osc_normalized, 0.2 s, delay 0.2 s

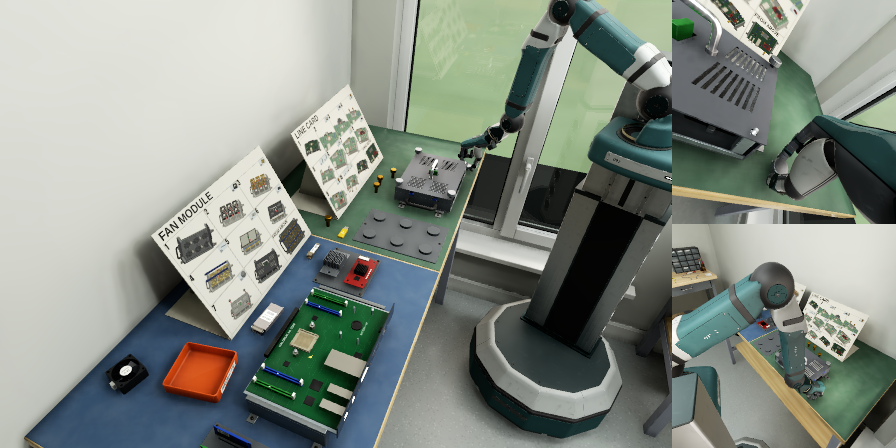R 53 -477 4, 0 0 -100, -5 -100 0, 10, tips 15 29 124, 16 64 125, 7 45 63. Base. Camera 1393 148 832, -57 -54 -62, -69 72 0

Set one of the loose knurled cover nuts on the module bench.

[0.000, 0.000, 0.000, 0.000, 0.000, 0.000, 0.70, 0.000, 0.000, 0.000, 0.000, 0.000, 0.000, 0.000, 0.000, 0.000, 0.000, 0.000, 0.000]
